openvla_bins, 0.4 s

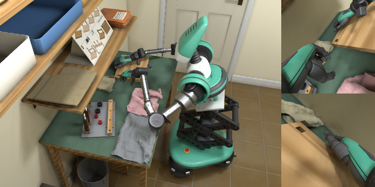R -164 -191 2116, -39 68 62, -92 -26 -29, 0, tips 65 96 80, 23 78 104, 4 84 111, -13 78 106, -32 69 91. L -84 -82 1859, -14 65 75, 69 60 -39, 42, tips 15 -18 124, 21 -75 126, 4 -75 125, -13 -75 122, -27 -78 109. Base. Camera 1286, 0 -74 -67

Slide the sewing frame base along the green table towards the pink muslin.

128 128 127 128 128 128 0 128 128 128 128 130 129 128 128 128 128 128 128 128 128 128 128 128 128 128 128 128 112 128 128 128 128 128 128 128 128 128 128 128 128 128 128 128 128 128 128
